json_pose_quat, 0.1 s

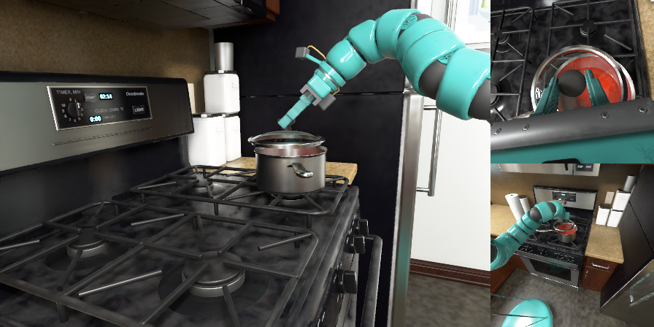R 677 -253 1120, 69 14 -71, 19 -98 0, 40. Camera 446 471 1190, 41 -88 -22, -91 -42 -3
{"arm": {"position": [0.677, -0.253, 1.120], "rotation": [0.037, -0.920, -0.090, -0.381], "gripper": 0.040}}

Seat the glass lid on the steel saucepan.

{"arm": {"position": [0.677, -0.275, 1.121], "rotation": [0.032, -0.920, -0.081, -0.381], "gripper": 0.001}}
